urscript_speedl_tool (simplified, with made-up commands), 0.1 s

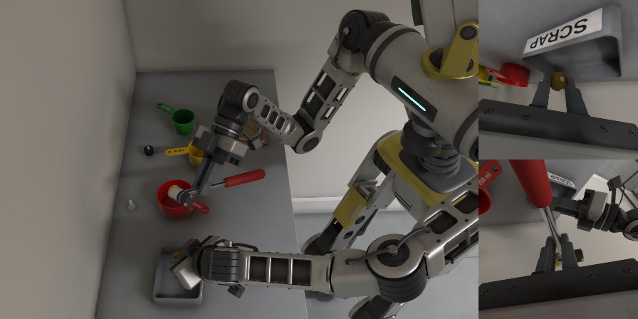R -79 803 661, -40 64 -66, 69 -26 -68, 11. L -125 929 568, -51 71 50, -70 0 -71, 24. Base. Camera 991, 0 73 68, 100 0 0

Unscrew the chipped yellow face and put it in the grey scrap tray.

right: speedl(in_tool([0.000, 0.000, 0.000, 0.00, 0.00, 0.00]), a=5)
right: rq_move(255)
left: speedl(in_tool([0.036, 0.002, 0.081, 0.00, 0.00, 0.00]), a=5)
left: rq_move(255)
set_base([0.000, 0.000, 0.00])
